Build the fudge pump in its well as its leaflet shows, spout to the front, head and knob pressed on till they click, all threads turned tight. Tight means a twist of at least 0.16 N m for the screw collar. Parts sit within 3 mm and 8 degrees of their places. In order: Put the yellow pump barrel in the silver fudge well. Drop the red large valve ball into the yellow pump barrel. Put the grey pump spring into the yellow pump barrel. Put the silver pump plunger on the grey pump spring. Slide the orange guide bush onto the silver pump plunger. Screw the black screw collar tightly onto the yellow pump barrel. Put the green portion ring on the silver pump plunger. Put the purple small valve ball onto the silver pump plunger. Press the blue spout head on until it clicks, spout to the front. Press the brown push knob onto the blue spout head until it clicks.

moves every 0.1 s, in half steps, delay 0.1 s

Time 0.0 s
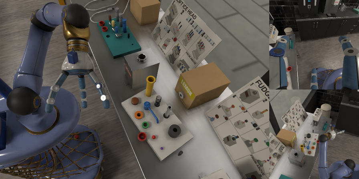C558 R464616307506550414408535515142t500418647i571541647m429541647e409624410

hold
R500494500
R500480500e500482500
R500464500e500464500
R500456497e500456500
R500456500e501456499
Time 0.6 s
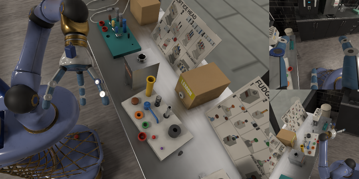C558 R464610307506550414408535515142t500418647i571541647m429541647e409620410

R500462500e500460500
R500476500e499472501
hold
hold
hold
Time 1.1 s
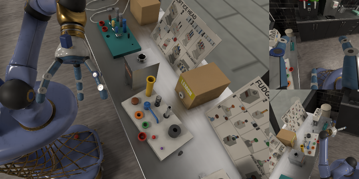C558 R464603307505550414408535515142t500418647i571541647m429541647e409611410

hold
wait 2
R501498499500496503500
R506498500502488507500
R510500501502482513500e480482495
R514500502500474517500e473478494
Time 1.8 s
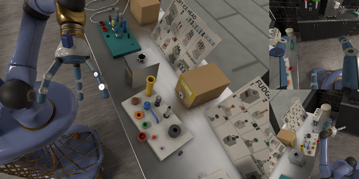C558 R465603307508551414406533511142t500418647i571541647m429541647e408609409

R520500502502464521500e463470490
R524500504501456525500e456462483
R530502506498448528500e448456476
R536506509495442534500e444450469
R540508513491436536500e441446461
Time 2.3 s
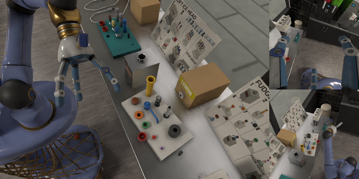C558 R472603308527555421404511475142t500418647i571541647m429541647e397600405

R546512519488428536500e439444451
R550516526484422537500e440442441
R552522533480418536500e446440432
R555528541474416533500e451440423
R557534551468412531500e461442416
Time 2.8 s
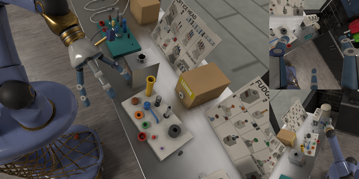C558 R484607314552560439438477425142t500418647i571541647m429541647e382585391

R557540559465410528500e474444409
R553546569461410524500e485448403
R540550571462414517500e490452400
R517544555475432509500e488462403
R498540534487454505500e486474410
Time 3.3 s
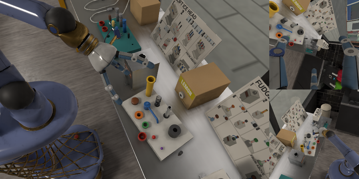C558 R500618331573563472520442421142t500418647i571541647m429541647e376570366

R492542526492464503500e492480418
R491550527493466504500e501482426
R491556530492468506500e511486433
R490552534487466505500e514488442
R488538541480460501500e510492452
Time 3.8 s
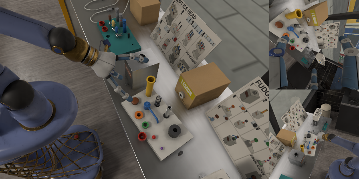C558 R499633342576565498555435447142t500418647i571541647m429541647e375565345

R489524547473456496500e507496457
R489518547472456495500
R488516544474458495500
R490516540477464495500
R490514537482468496500
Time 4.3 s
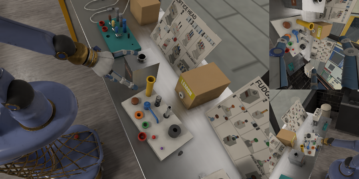C558 R496640355575565513566426489142t500418647i571541647m429541647e378563334

R490512531484472496500
R491510524487478496500
R493508519491484497500
R496506513494488497500
R497502506
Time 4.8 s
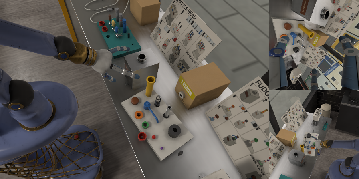C558 R494644363574564521562424516142t500418647i571541647m429541647e380563330

hold
hold
hold
R507502501499500504500t500502500i499499500m501499500
R514504505496500510500t500507500i494496500m506496500
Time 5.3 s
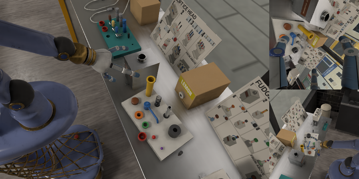C558 R493644364573564522562424519142t500418647i571541647m429541647e380563329

R527510509493500519500t500512500i490494500m510494500
R537516510492500526500t500511500i490495500m510495500
R546522513492500531500t500509500i491495500m509495500
R547524514491500533500t500506500i491495500m509495500
R547526514490500534500t500505500i491495500m509495500
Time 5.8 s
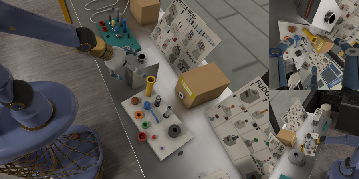C558 R502649366556581517577441523118t500433647i558534647m442534647e395561334

R547526514490500534500t500505500i491495500m509495500
R547528514490500534500t500506500i491495500m509495500
R547530514490500534500t500507500i491494500m509494500
R547532514490500531500t500508500i490494500m510494500
R544532514490500531500t500508500i490494500m510494500
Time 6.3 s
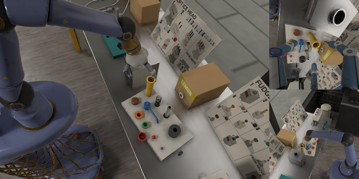C558 R514657370526596508592473528092t500442647i545526647m455526647e423566343

R540530513490500531500t500508500i496498500m504498500
R537528510492500529500t500508500i496498500m504498500
R529524508495500520500t500509500
R520518505496500510500t500503500i494496499m506497499
R510508504499500504500t500513497i480489494m520489494
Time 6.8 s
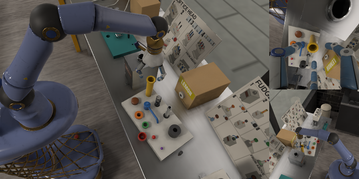C558 R524664373501600500596499529071t500455647i537521647m463521647e447580350

Rt500503500i500500499m501500500
Rt500502500i505503501m496502501
hold
R500500500i505503501
Rm498501500
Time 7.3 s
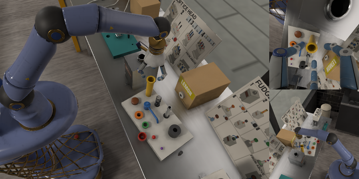C558 R524665373500600500596500529065t500459647i535520647m466520647e449583351

hold
hold
R498508493
R495520487
R495532487499500499500
R497536492
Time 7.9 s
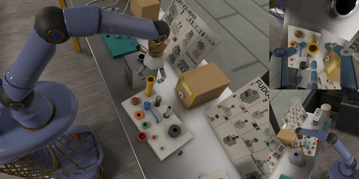C558 R524668371500600500596500529067t500459647i536521647m464521647e449582350

R498530496
R499518499
R500506500
hold
R500500500
hold
Rt500503500i498499500m502498500
Rt500505500i496497500m504497500
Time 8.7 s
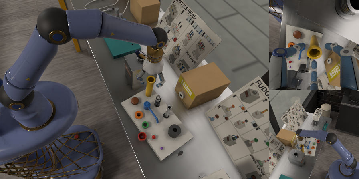C558 R524674371500600500596500529067t500459647i536521647m464521647e450583351

Rt500505500
Rt500505500i496497500m505498500
Rt500505500i496498500m505498500
Rt500505500i495498500m505498500
Rt500505500i495498500m504497500
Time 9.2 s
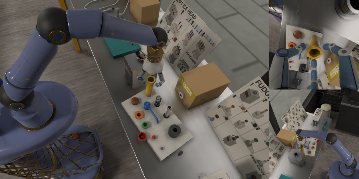C558 R524674371500600500596500529056t500465647i532518647m469518647e450583351

Rt500505500i496498500m504497500
Rt500505500i496497500m504497500
Rt500505500i496497500m505498500
Rt500505500i496497500m505498500
Rt500499500i500500499m505498500
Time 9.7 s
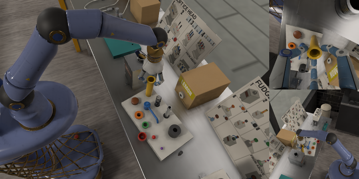C558 R524674371500600500596500529041t500473647i526515647m476514647e450583351

Rt500504498i494496498m505497498
Rt500512495i484491493m514491493
Rt500516494i481489492m516490492
hold
R499496499
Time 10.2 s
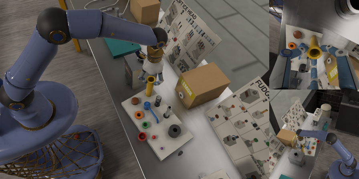C558 R524674371500600500596500529037t500474646i524515646m478512646e450583351

R499488499i483489492
R500476500
R500460500
R500446500500498500500t500515494i482488492m517490492
R499428504500494500500t500517493i479486490m519489490
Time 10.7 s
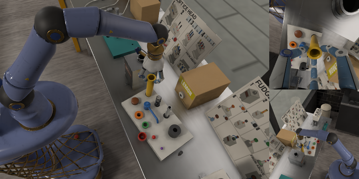C558 R523669370500600500596500529037t500474646i524515646m478512646e449582350

R499412510500490500500t500519492i477485488m521488488
R495406517501488501500t500520491i476484487m522487487
R494404524501490501500
R492408531499490501500m521488488
R488414541499488501500
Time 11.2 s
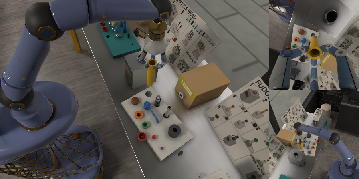C558 R523648373501600500593499536036t500474646i524514646m479512646e445579350

R485424557500490500500
R481436567500490500500
R481456573501490501500
R482476571500492503500
R486492556499494501500
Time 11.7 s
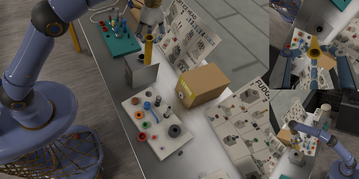C558 R518626390500600500588500547036t500474646i524514646m479512646e446582357

R490500534
R495500514
R500500503503500500500
R500500500
hold
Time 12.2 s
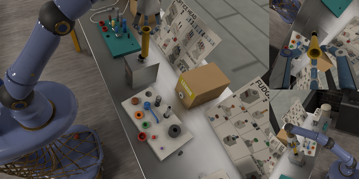C558 R516625399500600500587500549036t500474646i524514646m479512646e448585361

Rm520487489
hold
hold
R499500501
R497504503
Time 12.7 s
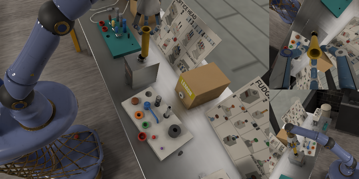C558 R516625399500600500587500549036t500474646i524514646m479512646e447585361

R494508503500500503500
R494508503
R494508503
R494508503501500501500
R494508503
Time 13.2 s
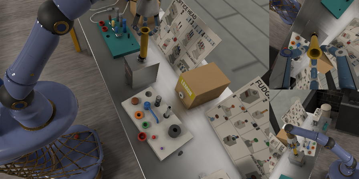C558 R515627399499600500587501549036t500474646i524514646m479512646e447584361

R497510503500500503500
R497510503
R499510501i477484487
R499508499
R501506499
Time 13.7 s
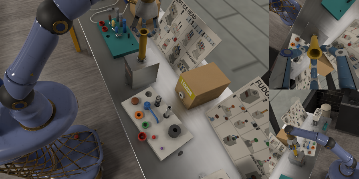C558 R514630400497600501587502549036t500474646i524514646m479512646e446584361

hold
R500500500
hold
hold
R500510500
R499522499
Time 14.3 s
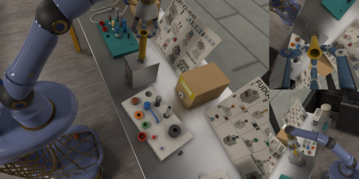C558 R514631400497600501587502549036t500474646i525514646m479512646e446584361

R499532499
R500540500
R500544500
R500542500
R500542500
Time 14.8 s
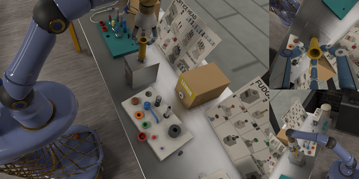C558 R514642400497600501587502549036t500474646i525514646m479512646e445582360

R499544501
R497542500t501521491i477483487m519487490
R499542499
R500542500501500499500
R500542500
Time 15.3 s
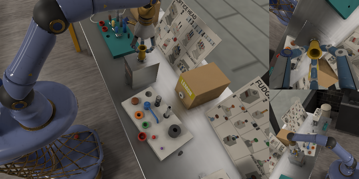C558 R514654400497600501587502549036t500474646i525513646m479512646e445583360

R500540500
R500536500
R500526500
R499514499
R499506499
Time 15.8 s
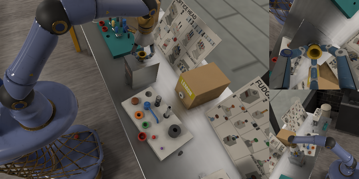C558 R514663400497600501587502549036t500474646i525513646m479512646e446584361

hold
hold
R500498500500498500500t501516493i481488491m514490493
Rt500505498i493496498m505496498
Rt500499500i501500500m499500500
R500500500500498500500t500499500i501500500m499501500
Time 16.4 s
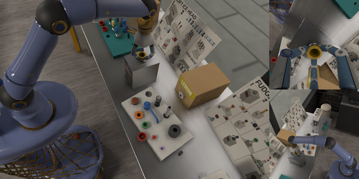C558 R514664400497600501587502550036t500474646i525514646m479512646e446584360

Rt500499500i502500500m499501500
R500500500500498500500t500498500i502501500m499501500
Rt500494500i505502500m495503500
R500496500t500493500i505504500m493504500
R499488499500502500500i503502500
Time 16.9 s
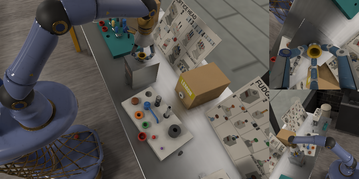C558 R514664400497600501586502551044t500470647i528515647m476514646e447584360

R498478493500504500500
R505470469500502500500
R510470440500498500500m499501500
R512488418500494500500
R513506405499494499500
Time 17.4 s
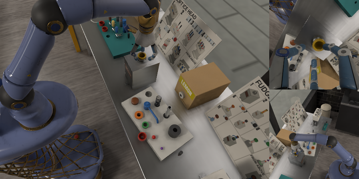C558 R515658393498600501586501550055t500464647i531517647m470517646e445581357

R514518401499494499500
R516524402500494500500
R516528402500494500500
R514532403499494499500
R513534405499494499500
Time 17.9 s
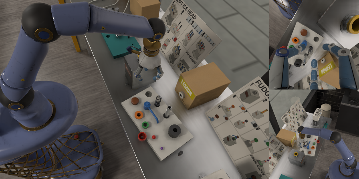C558 R519663366498600502583501556055t500464647i531517647m469518646e445578346

R513538405499496499500
R514540406499496499500
R515542409499494499500
R513546411499494499500
R513548411499494499500
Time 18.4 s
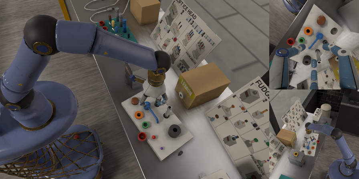C558 R522674340499600501580500560056t500464647i531517647m469518646e449580336

R512552412499494499500
R512554418499496499500
R511556428499496499500
R508556439499496499500
R505544463
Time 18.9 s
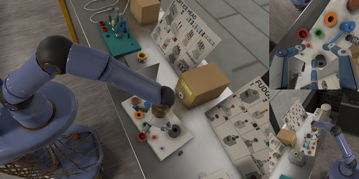C558 R526689317499600501577500564056t500464647i531517647m469518646e456587326

R502530483
R500516494
hold
hold
hold
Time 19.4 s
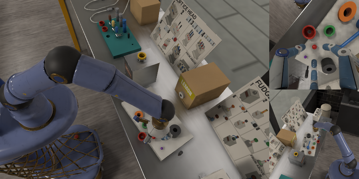C558 R526697311499600500576500565056t500464647i531517647m469518646e459591323

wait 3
R500502500t500506500i494497500m504497500
R499506501t500511500i490495500m509495500
R499510501t500504499i495498499m504498499
R499510501t500510497i487493495m512493496
R499510501t500503500i497498500m502499500
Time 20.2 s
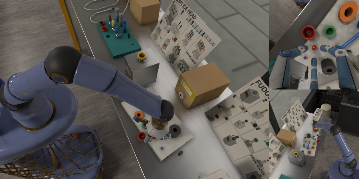C558 R526698312500600500576500565041t500472646i524514646m475514646e459591323

R499512501m502499501
R499512501t500500501i500500501m500500501
R500510500t500509496i488493494m512493495
R500510500t500500501i501500500m500500501
R500510500t500498501
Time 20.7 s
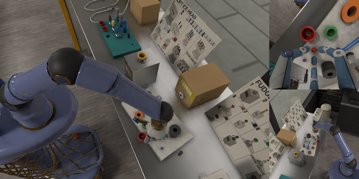C558 R526701312500600500576500565022t500480645i515509644m484510644e460593323

R500510500i507504503
R500508500
R500506500
R500506500
R500506500
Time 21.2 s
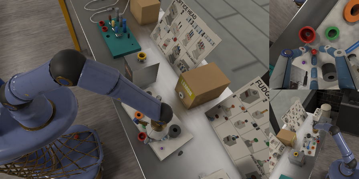C558 R526704312500600500576500565033t500475647i521512646m479512647e461594323

R500504500
R500500500
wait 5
Rt500502500i499500501m502499500
Rt500505500i497498501m504497500
R497500500i496498500
Rt500505500i495497500m505497500
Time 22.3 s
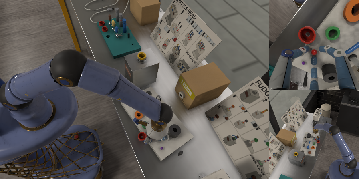C558 R526704312500600500576500565031t500477647i521512647m480512647e462594323

R500500500t500505500i495497500m505498500
Rt500505500i496498500m505498500
Rt500505500i495497500m505497500
Rt500505500i495497500m505497500
Rt500501499i499499499m501499499
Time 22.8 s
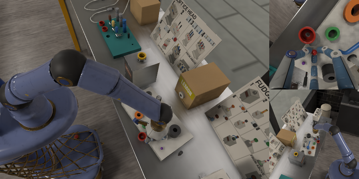C558 R526704312500600500576500565016t500484647i515508647m486508647e461594323

Rt500504498i495497497m505497497
Rt500507496i491495494m510494494
Rt500509496i488494494m512493494
R500498500i489494494
R500488500
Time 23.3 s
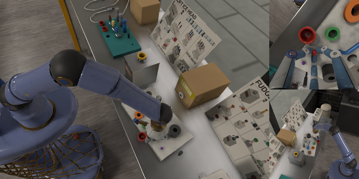C558 R526704312500600500576500565014t500485646i513508646m488507647e461594323

R500474503m510494494
R496454518499502499500
R494436538
R492430558500504500500
R489432572501506501500
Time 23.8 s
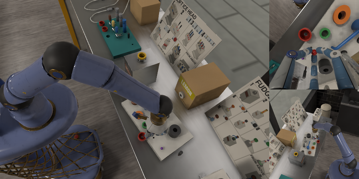C558 R525695316501600499577500564013t500486646i513507646m488507646e457588326

R488436582501506501500
R487440587500506500500
R488444588500506500500
R487448589501506501500
R487450589501506501500
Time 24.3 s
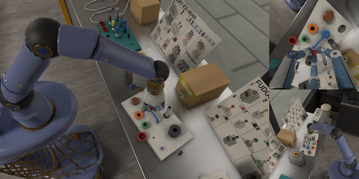C558 R522677339501600499581499559013t500486646i513507646m488507646e448580337

R487452592
R486456594501504501500
R487460595501506501500
R486462597500506500500
R486464597500506500500
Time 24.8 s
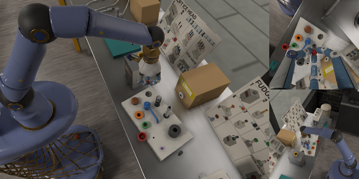C558 R519665362501600500583500555013t500486646i513507646m488507646e443577346

R486470597501506501500
R484476598501504501500
R486488594500504500500
R488500585500504500500
R490512560
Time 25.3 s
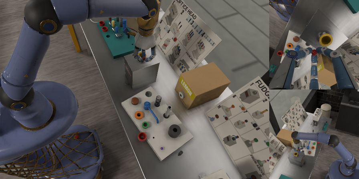C558 R514657392500600499586500551013t500486646i513507646m488507646e443579356

R494518533
R497512511
R500504503
hold
hold
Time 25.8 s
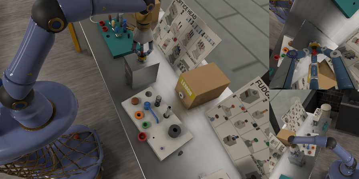C558 R513660401500600499587500550013t500486646i513507646m488507646e444582361

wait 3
R500500500500502500500t500505498i495497497m506497497
Rt500501500i499500500m501500500
R500498500500502500500t500499500i501500500m499500500
Rt500498500i501501500m499501500
R500500500500502500500t500498499i502501499m498501499
